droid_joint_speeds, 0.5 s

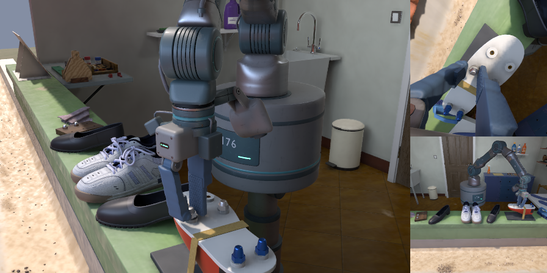R joints -21 46 88 0 46 -64, 609 220 145, 0 0 -100, -100 9 0, 23. Torso joints 327. Base. Camera 1060 598 470, -74 -59 -33, -62 79 -1

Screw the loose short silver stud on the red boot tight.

[0.04, 0.01, -0.02, 0.01, 0.01, -2.26, 0.74, 0.000, 0.000, 0.000, 0.000]
